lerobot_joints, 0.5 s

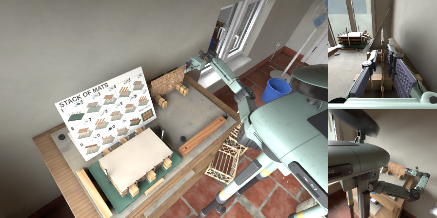R joints 47 74 -67 61 -24 97 -79, 781 23 150, -26 97 0, 97 26 0, 18. Torso joints 619. Base. Camera 7 641 891, 55 -36 -76, -44 -89 11
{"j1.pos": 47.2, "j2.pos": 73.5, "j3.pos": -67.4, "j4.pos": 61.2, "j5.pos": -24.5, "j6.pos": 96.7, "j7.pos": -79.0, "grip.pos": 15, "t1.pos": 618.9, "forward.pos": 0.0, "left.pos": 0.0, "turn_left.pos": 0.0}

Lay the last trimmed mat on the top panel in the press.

{"j1.pos": 47.1, "j2.pos": 73.4, "j3.pos": -67.3, "j4.pos": 61.1, "j5.pos": -24.5, "j6.pos": 96.7, "j7.pos": -79.1, "grip.pos": 0, "t1.pos": 618.9, "forward.pos": -0.1, "left.pos": 0.2, "turn_left.pos": 0.0}
